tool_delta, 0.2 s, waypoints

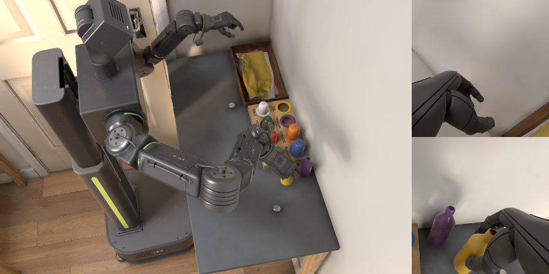R 194 1218 605, 23 97 8, 77 -13 -62, 33, tips 12 15 104, 19 59 105, 5 62 105, -8 36 47, -18 35 43. L 46 1115 1137, 61 79 11, -78 62 -14, 17, tips 12 -19 105, 13 -61 106, 5 -36 62, -8 -34 55, -18 -33 50. Base. Camera 1311, -5 85 52, 100 6 0

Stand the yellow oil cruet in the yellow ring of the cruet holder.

R513502460500500500485t501518496i499493498m500491497r500499500l501499500 L500500500500500500501t500500500i500499501m500500499r500500499l500500499 B500500500
